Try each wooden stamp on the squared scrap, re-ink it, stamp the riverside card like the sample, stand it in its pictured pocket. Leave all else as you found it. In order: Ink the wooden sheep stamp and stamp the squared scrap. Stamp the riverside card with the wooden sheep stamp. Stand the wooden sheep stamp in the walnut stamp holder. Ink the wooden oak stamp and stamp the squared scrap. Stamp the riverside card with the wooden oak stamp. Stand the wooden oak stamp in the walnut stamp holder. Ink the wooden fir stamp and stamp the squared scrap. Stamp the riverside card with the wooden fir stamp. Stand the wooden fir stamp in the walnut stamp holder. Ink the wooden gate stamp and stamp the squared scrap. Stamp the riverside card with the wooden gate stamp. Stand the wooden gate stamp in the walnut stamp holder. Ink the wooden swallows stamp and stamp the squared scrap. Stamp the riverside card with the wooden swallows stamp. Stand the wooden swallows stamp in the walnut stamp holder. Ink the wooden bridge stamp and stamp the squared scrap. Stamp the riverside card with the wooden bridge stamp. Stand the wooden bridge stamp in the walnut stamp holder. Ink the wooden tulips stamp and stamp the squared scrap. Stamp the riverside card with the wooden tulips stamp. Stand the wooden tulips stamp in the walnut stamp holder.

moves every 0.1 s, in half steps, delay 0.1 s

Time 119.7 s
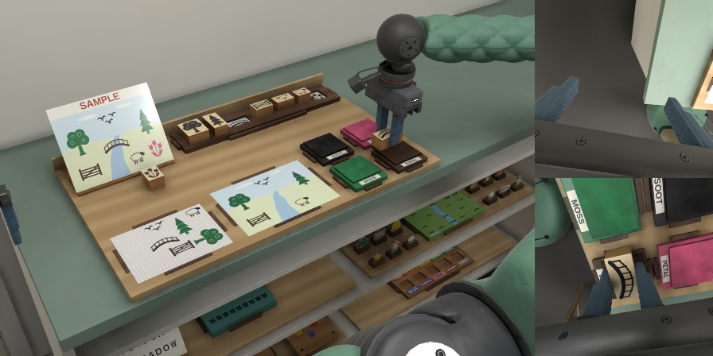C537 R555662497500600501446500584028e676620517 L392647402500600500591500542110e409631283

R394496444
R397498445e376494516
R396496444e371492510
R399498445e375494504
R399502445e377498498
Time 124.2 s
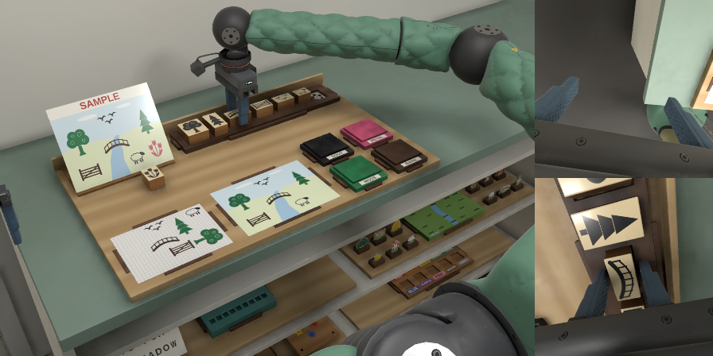C537 R482673538500600500447500585058e607624516 L392647402500600500591500542110e409631283

hold
R502494499
R502480499
R501462497
R493458484e476480491
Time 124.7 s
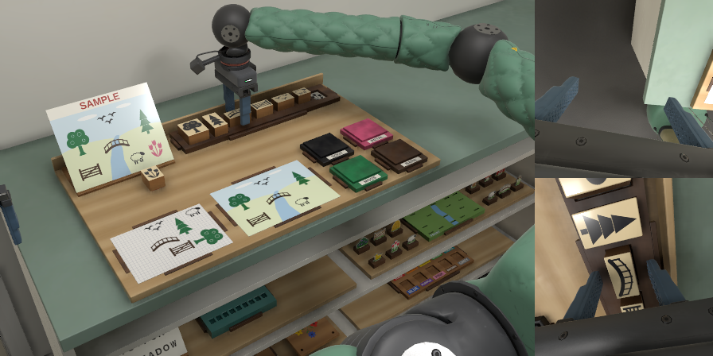C537 R482669538500600500447500585058e607622515 L392647402500600500591500542110e409631283

R481464467
R460472441
R444480420
R436490406e427502474
R434492402e425498470
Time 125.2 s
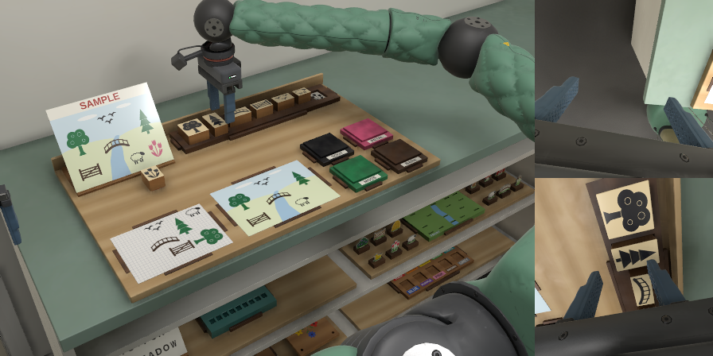C537 R470664522500600501447500585058e597619512 L392647402500600500591500542110e409631283

R436494406e422500467
R435496404e420504463
R435498404e417508461
R436498406e422506458
R435500404e418506454
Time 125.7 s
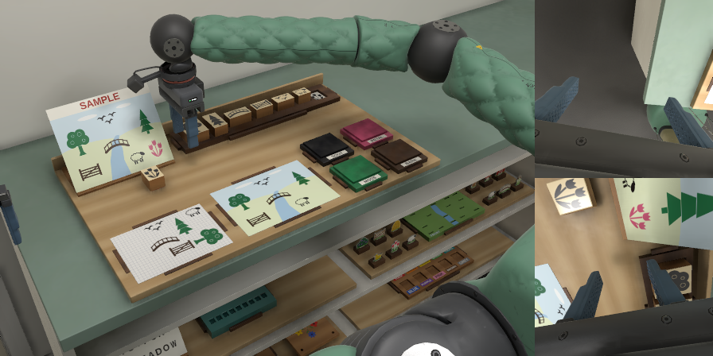C537 R453664497500600501447500585058e580617504 L392647402500600500591500542110e409631283

R440502411e420508453
R453504429e431512459
R467506451e453510468
R486504478e467512480
hold
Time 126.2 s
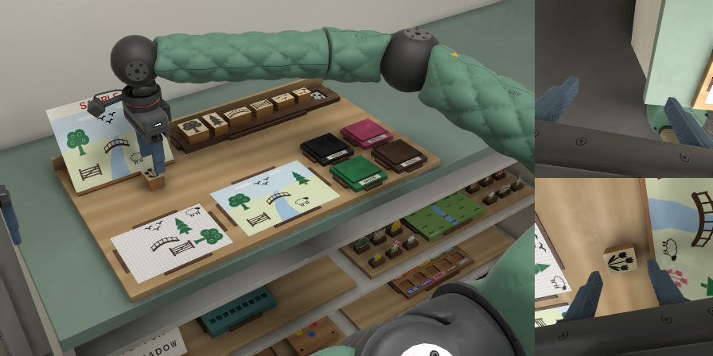C537 R442665482500600501447500585058e568618496 L392647402500600500591500542110e409631283

R504496498
hold
R501500497
R502514499
R504532498
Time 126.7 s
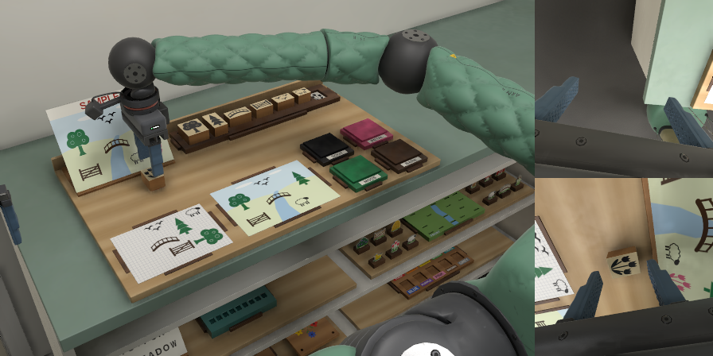C537 R441667481500600501447500585058e568619496 L392647402500600500591500542110e409630283

R504538500
R502534499
R502518499
hold
hold
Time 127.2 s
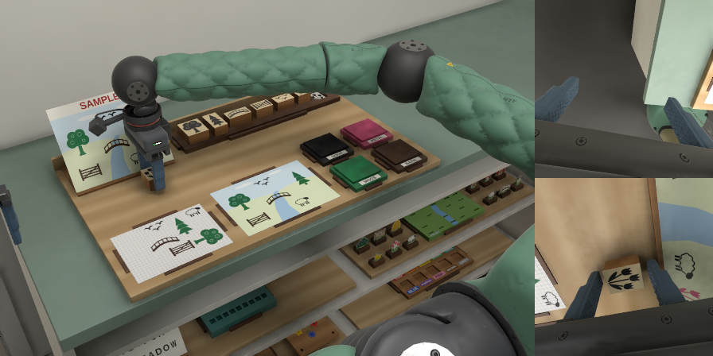C537 R442674481500600501447500585058e568623497 L392647402500600500591500542110e409631283

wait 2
R502498499500500500460
R502498499500500500460
R504498498500500500460
R504496498500500500460
R504496498500500500490
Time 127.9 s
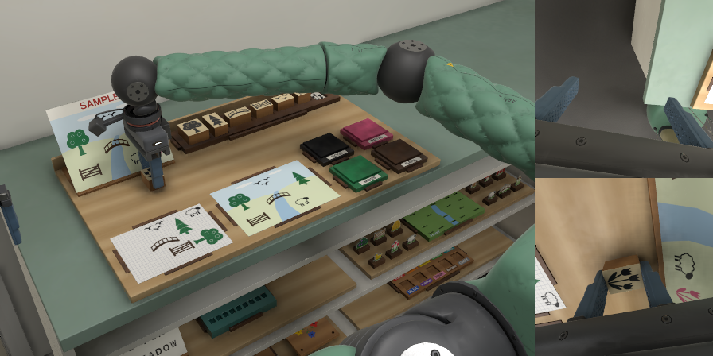C537 R442674481500600500447500585041e568623497 L392647402500600500591500542110e409630283

R502496499501500502490
R503484501501500502490
R504466500e487484490
R512446503
R527432507
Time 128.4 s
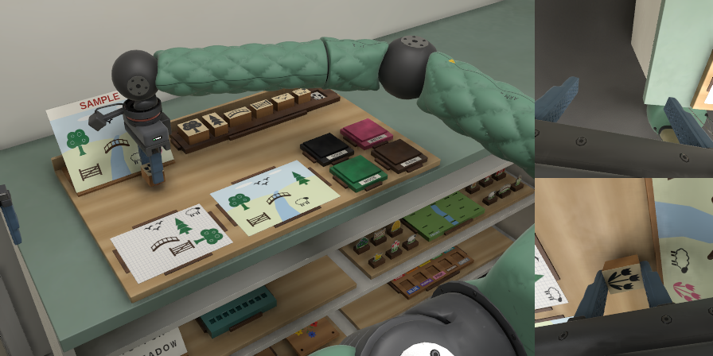C537 R442669482500600501447499585041e569620497 L392647402500600500591500542110e409631283

R549438517
R573464526
R592486535e573502542
R603494539e583504544
R611496542e592506544
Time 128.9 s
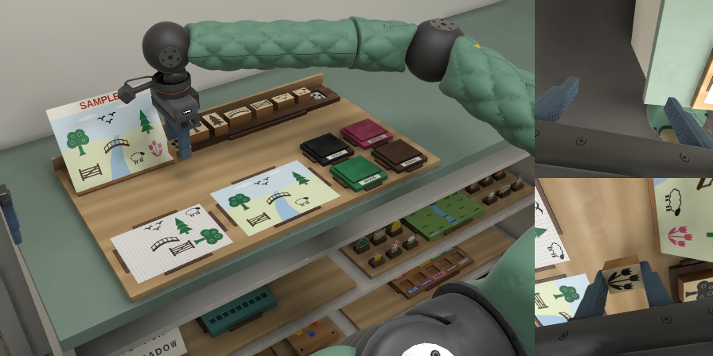C537 R461661489499600501447499585041e587616507 L392647402500600500591500542110e409631283

R613498542e595510541
R615498541e595510536
R613498542e595512532
R614496543e595512527
R613496542e596512523
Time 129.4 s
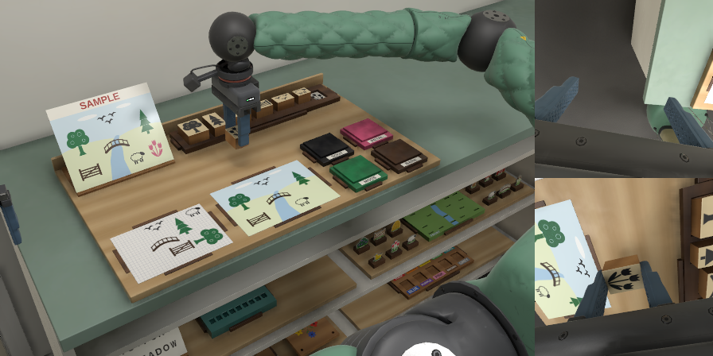C537 R489660500499600501447499585041e615617517 L392647402500600500591500542110e409631283

R615498541e600510519
R611498542e596512514
R611498542e601510510
R614498543e599514506
R610498541e595514501
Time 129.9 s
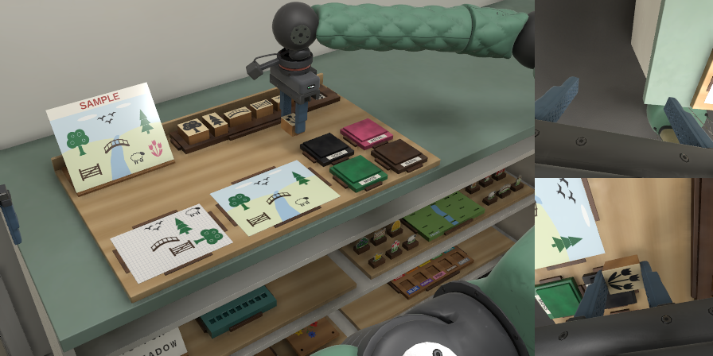C537 R518661511499600501447499585041e644619520 L392647402500600500591500542110e409631283

R611498542e595510497
R610496541e595508492
R612496540e600508488
R602504538e588516487
R587514533e573520487
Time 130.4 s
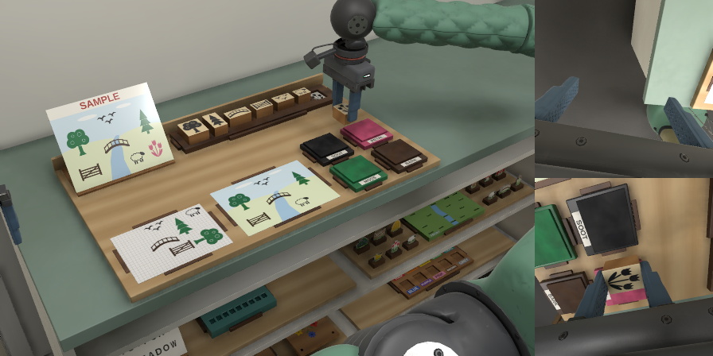C537 R546661522499600501447499585041e672621518 L392647402500600500591500542110e409631283

R560528521499498498500e544518491
R532538512
R512540503
R504536500
R502524499
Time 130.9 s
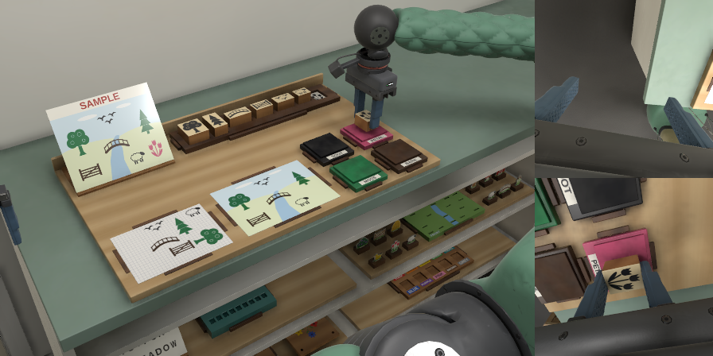C537 R554670525500600500446500584041e680626516 L392647402500600500591500542110e409631283

hold
hold
hold
R502496499
R498480495
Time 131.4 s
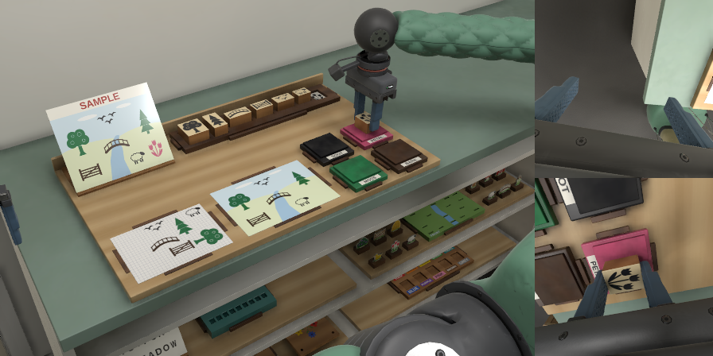C537 R554670525500600500446500584041e680626516 L392647402500600500591500542110e409631283

R478466475
R455462452
R432474432e426482516
R424488422e413486515
R417496417e404494515
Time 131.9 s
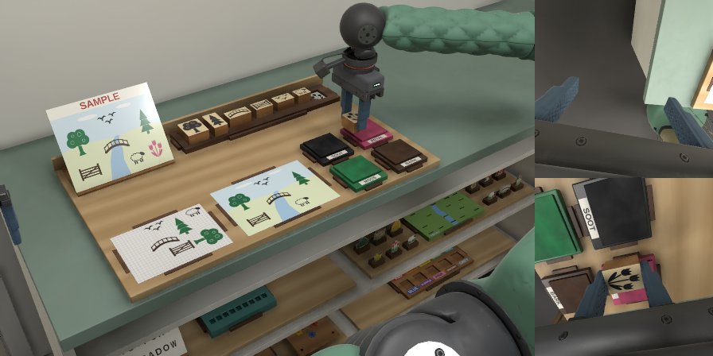C537 R541664513500600501446500584041e667622519 L392647402500600500591500542110e409631283

R417498417e400498512
R418496419e394498508
R418496419e392500504
R414498416e391498501
R414498416
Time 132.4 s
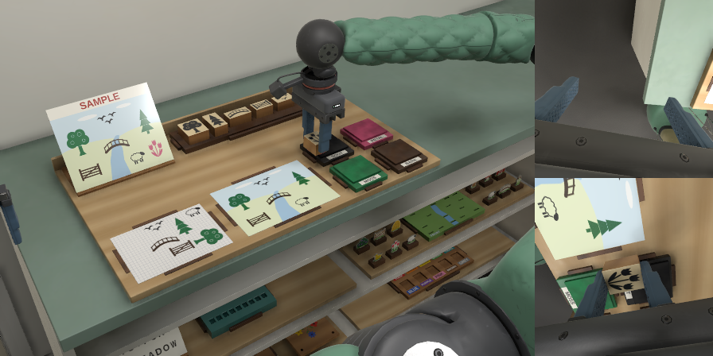C537 R519664492500600500446500584041e641620520 L392647402500600500591500542110e409631283

R417498417
R417496417
R417498417e387500483
R416496415e386492476
R417496417
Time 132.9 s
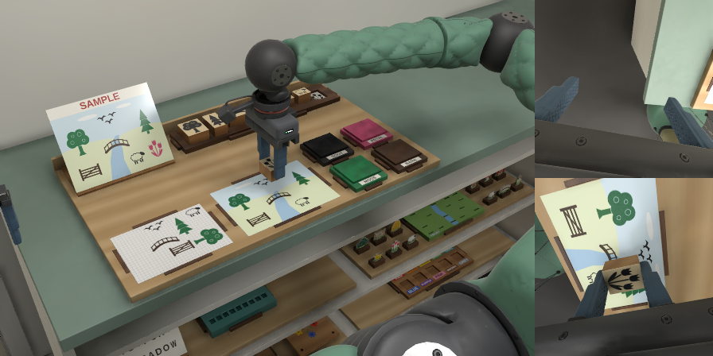C537 R497664471500600500446500584041e614618517 L392647402500600500591500542110e409630283

R416498415
R418496419
R417496417e392500459
R417496417e394498453
R418496419e393500447
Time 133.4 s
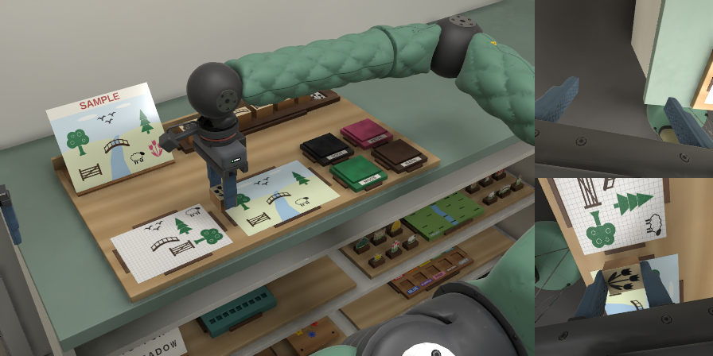C537 R474664449500600500446500584041e586616507 L392647402500600500591500542110e409630283

R417500417e392504441
R420502420e398504438
R429514429e411514443
R444528444e431522454
R467538466
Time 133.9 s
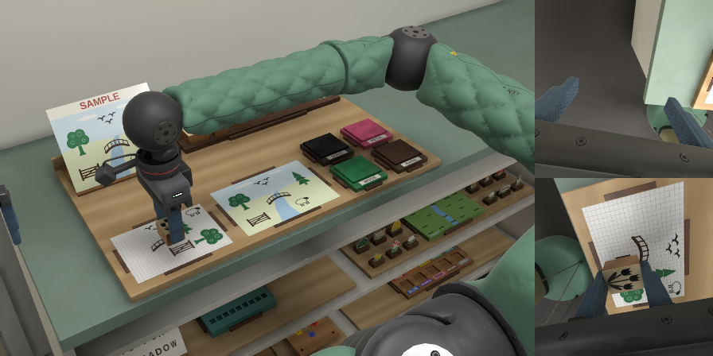C537 R455668431501600501446500584041e564617494 L392647402500600500591500542110e409630284

R488538483
R501534497
R504526498
R502514499
hold
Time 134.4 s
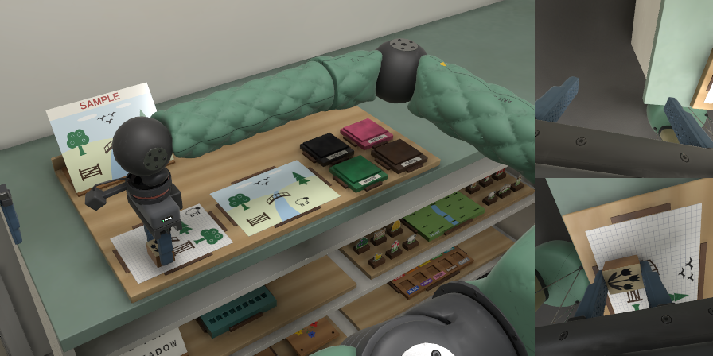C537 R453674429500600500446500584041e562621492 L393647402500600500591500542110e409630283

hold
hold
R502492499
R504470500
R509444505
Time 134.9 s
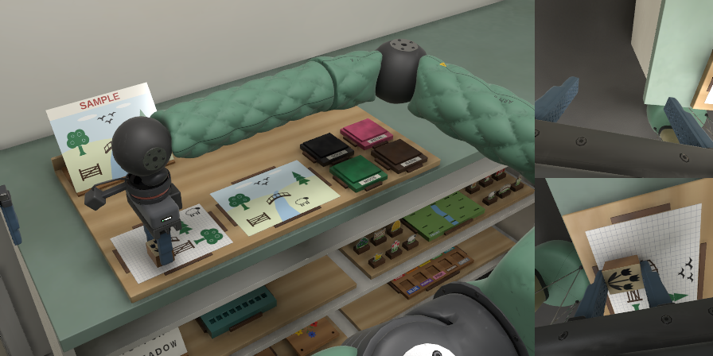C537 R453672429500600500446500584041e562620492 L392647402500600500591500542110e409631284

R518432512e511470504
R536452528e524478515
R553478544e542496530
R568494564e563508544
R579498574e577510549
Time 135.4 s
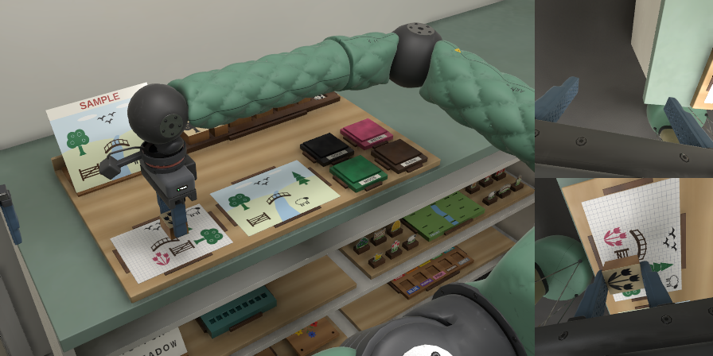C537 R463663438500600500446499584041e573615499 L392647402500600500591500542110e409630284

R586498580e586510549
R588496579e588510546
R589496581e592514544
R589496581e595514541
R586498580e594510535
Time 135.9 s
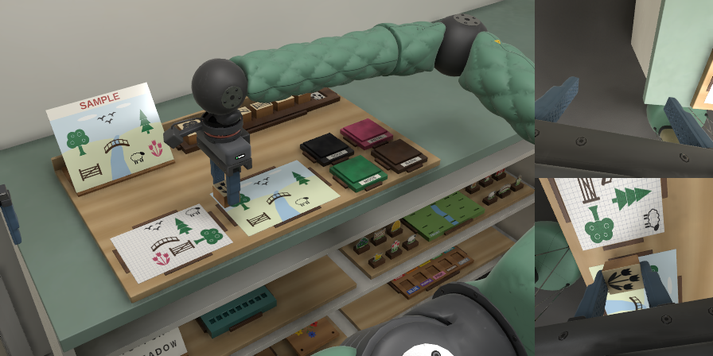C537 R484663458500600500446500584041e599617512 L392647402500600500591500542110e409631283

R588498583e597510531
R587498582e597510527
R589496581
R588498579
R586496580
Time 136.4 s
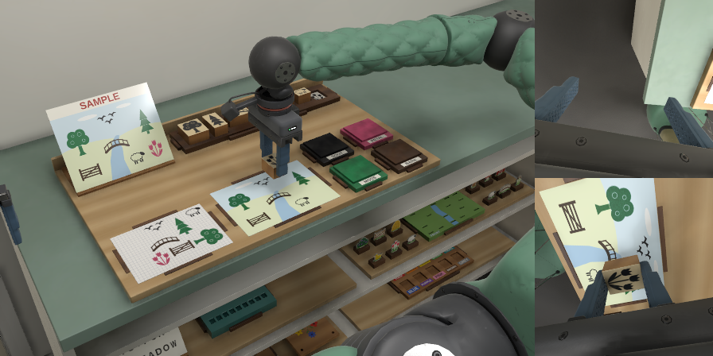C537 R507663480500600500446500584041e627619519 L392647402500600500591500542110e409631283

R586498580e594512510
R589498581e595508506
R588496579e593508502
R587498582e591510499
R587496582
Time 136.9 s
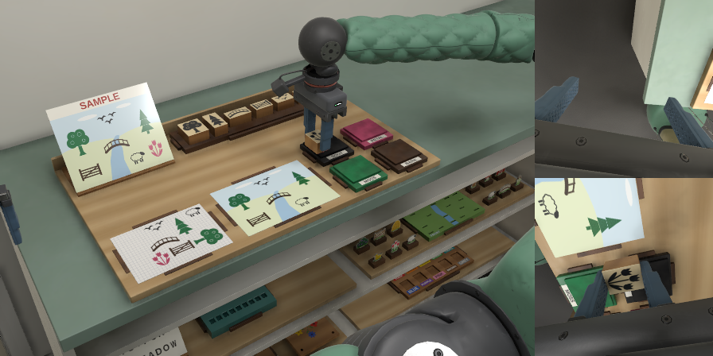C537 R528663501500600500446500584041e653621520 L392647402500600500591500542110e409631283

R590498583
R586496580
R583498579e576510488
R571500565e560504488
R556506547
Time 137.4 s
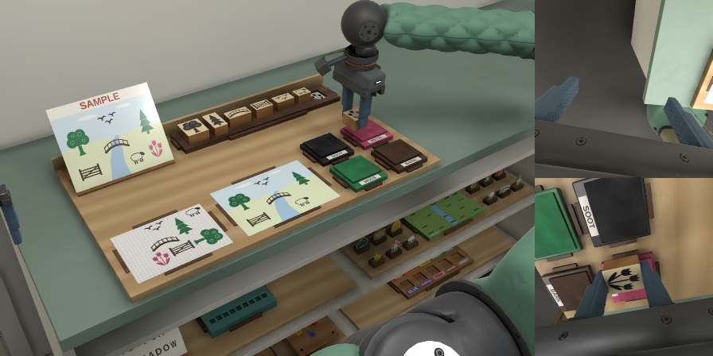C537 R549664521500600500446500584041e675623517 L392647402500600500591500542110e409631283

R535520528
R518534516
R504536505
R502530499
R501514497
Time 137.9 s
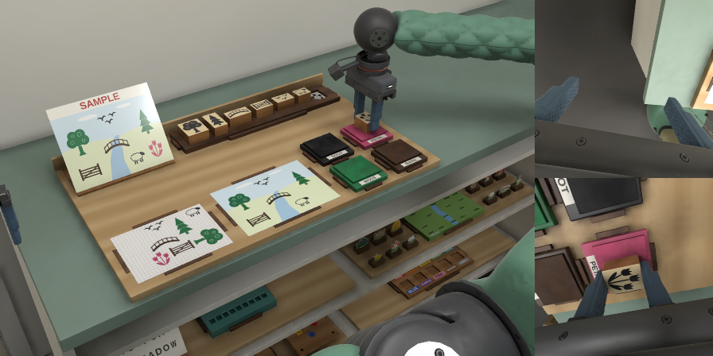C537 R554670525500600500446500584041e680626516 L392647402500600500591500542110e409631283

hold
R504514498
hold
R504510498
R503494497
R499476494
R492464482
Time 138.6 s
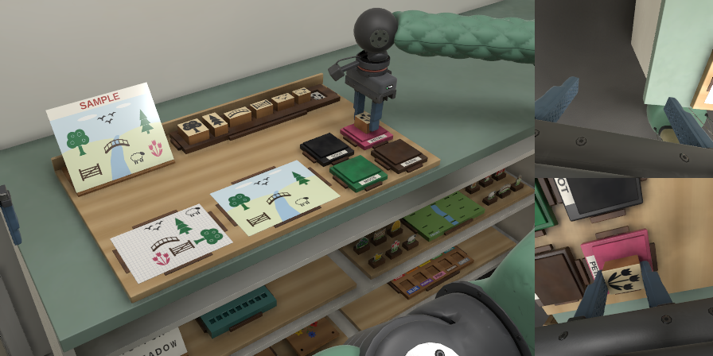C537 R554670525500600500446500584041e679626516 L392647402500600500591500542110e409631283

R484462465e472482506
R469476440e460484509
R454490417e444490512
R447500405e431496513
R444498398
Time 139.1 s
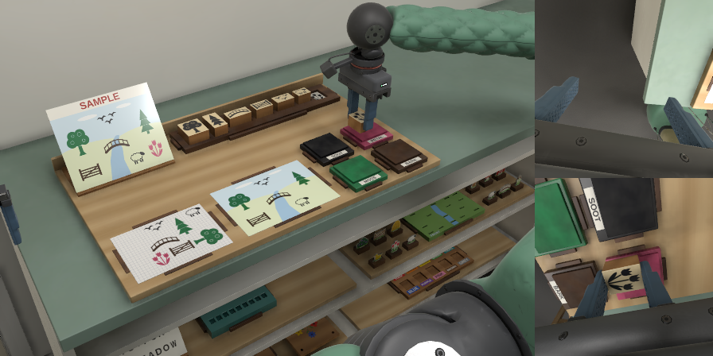C537 R546664512500600501446499584041e670622518 L392647402500600500591500542110e409631283

R443496396
R443496396
R444498398
R446498404e410496505
R453500416e418494502
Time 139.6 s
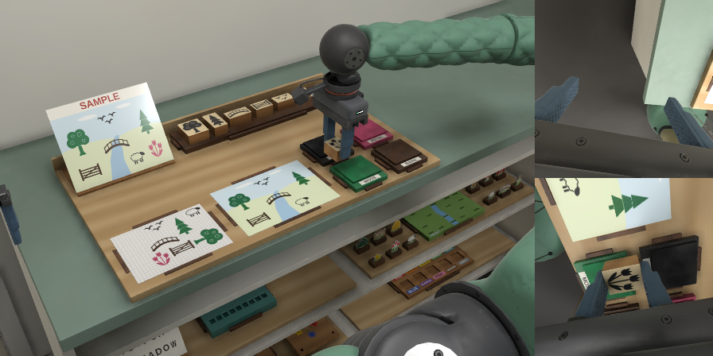C537 R531664485500600501446500584041e649621520 L392647402500600500591500542110e409631283

R467506436e439502501
R482526460e459520501
R491542480e477528502
R498540495
R501532497
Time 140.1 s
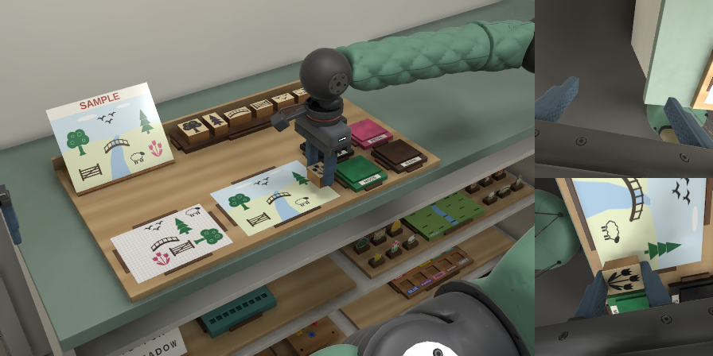C537 R524671474500600500446500584041e640623521 L392647402500600500591500542110e409631283

R502522499
R504520498
R504514498
hold
hold
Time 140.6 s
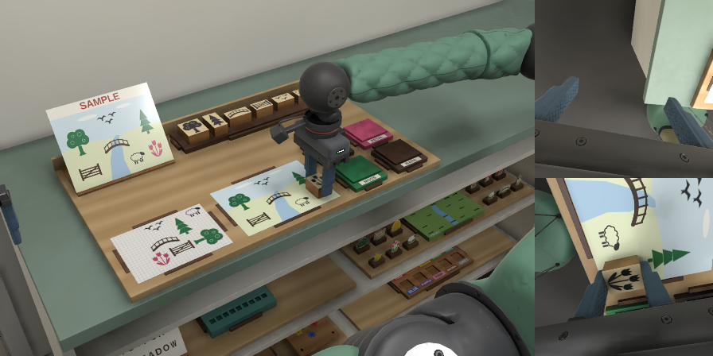C537 R524674474500600500446500584041e640625521 L392647402500600500591500542110e409631283

hold
R502494499
R503472501
R505444511
R506428524
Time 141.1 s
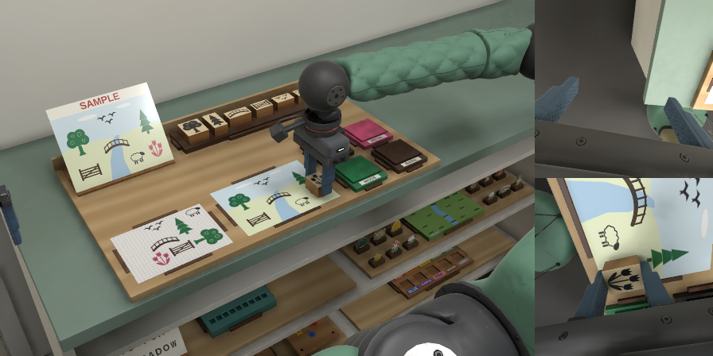C537 R524671474500600500446500584041e641623521 L392647402500600500591500542110e409631283

R507442545e513476499
R507466569e524486500
R509486593e524502500
R509494608e527512501
R509496614e527510501
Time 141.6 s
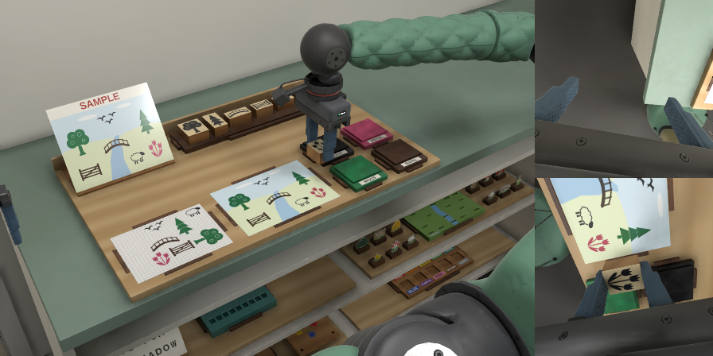C537 R525661491500600500446500584041e648619520 L392647402500600500591500542110e409631283

R511498613e520508500
R510498611e509510500
R510498611e504506500
R510496611e500502500
R509496614
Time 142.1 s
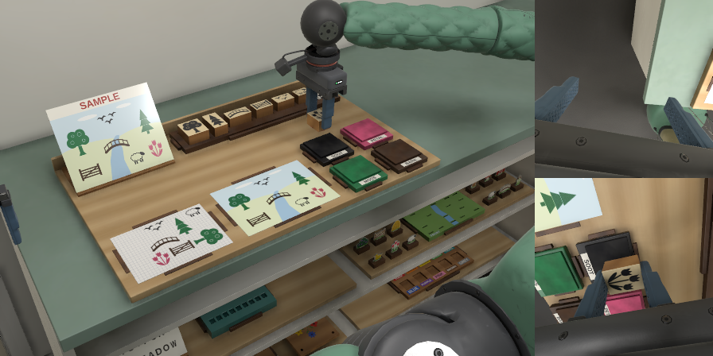C537 R527661520500600500446500584041e653620520 L392647402500600500591500542110e409631283

R510496611
R509498614
R509498614e477504502
R510498610e472500501
R509498603e468500501
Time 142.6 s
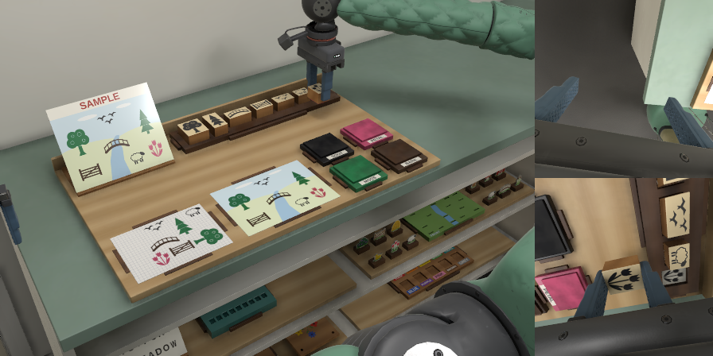C537 R529662550500600500446500584041e651621520 L392647402500600500591500542110e409631283

R509506593e468510501
R507522569e472518501
R504538538e475520502
R503540516
R502530504
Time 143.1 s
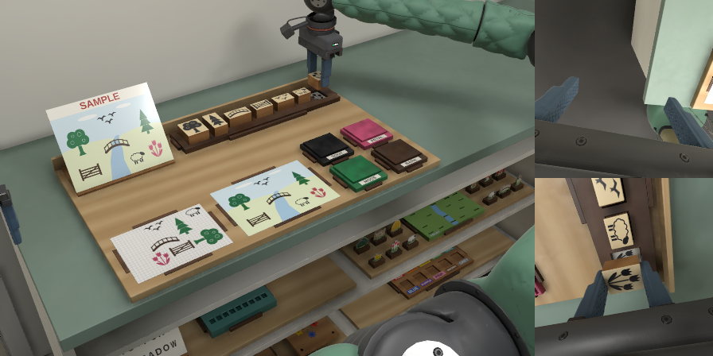C537 R530668568500600500446500584041e648624521 L392647402500600500591500542110e409631283

R502524499
R501520497
R501512497
hold
hold
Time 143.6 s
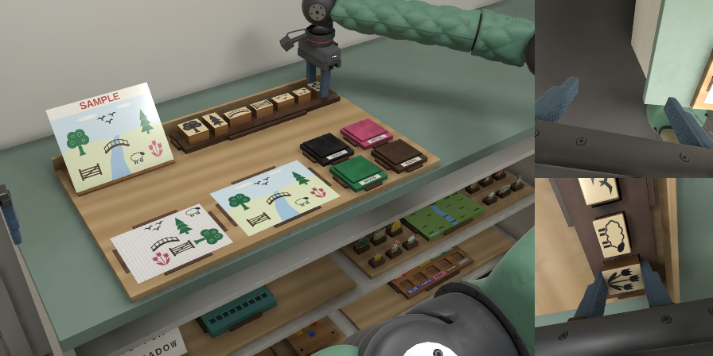C537 R530673568500600500446500584041e648626521 L392647402500600500591500542110e409631283

R502498499500500500516
hold
hold
hold
R504494498
R504480498
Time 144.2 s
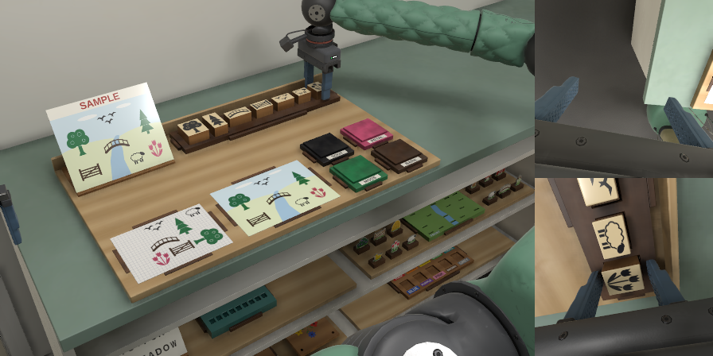C537 R530673568500600500446500584057e648626521 L392647402500600500591500542110e409631283

R504462498
R504436498
R505416496e486466498
R510404487e488458497
R515408476e502460495
